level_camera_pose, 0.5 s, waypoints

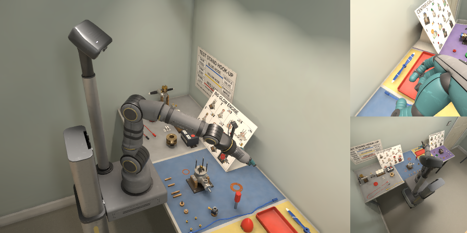R 315 782 851, 48 65 59, 58 27 -77, 21, tips 14 15 91, 14 62 91, 5 37 62. Base. Camera 1108, 1 57 82, 100 -2 0
R579696463548565559558527423021t500500500i500500500m500500500 B500500500

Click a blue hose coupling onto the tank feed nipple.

R598724469547578542552514416017t500504500i500497500
